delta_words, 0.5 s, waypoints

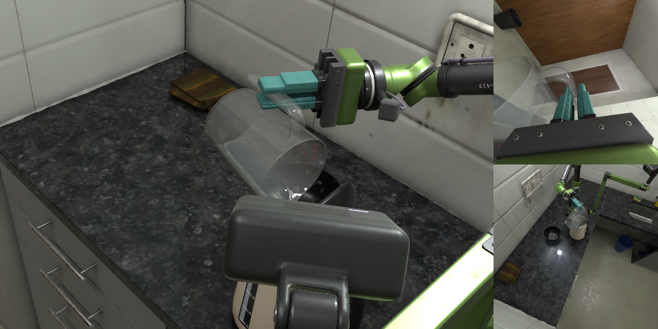R 59 437 672, -97 -1 -25, 0 -100 3, 12. Camera 830, 4 64 77, 100 -7 0

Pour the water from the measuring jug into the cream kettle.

R right 17 up 8 near 23 tipaway 8 tipleft 6 close 12
